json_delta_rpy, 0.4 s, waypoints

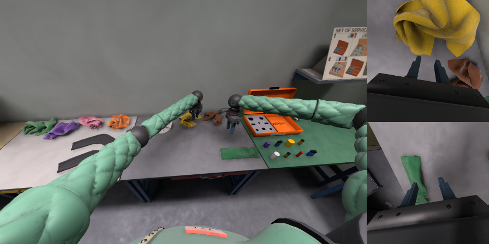R 689 -386 941, -26 1 -97, 97 0 -26, 51. L 900 -179 882, 1 -1 -100, 66 -75 2, 35. Base. Head -5 44. Camera 149 -15 1580, 71 -6 -70, -9 -100 0

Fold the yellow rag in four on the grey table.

{"right": {"position": {"x": -0.3, "y": 0.4, "z": 0.5}}, "left": {"position": {"x": 7.7, "y": 0.1, "z": -68.6}, "rotation": {"roll": 0.6, "pitch": 0.3, "yaw": 0.3}}, "base": {"forward": 0.0, "left": -0.1, "turn_left": 0.0}}
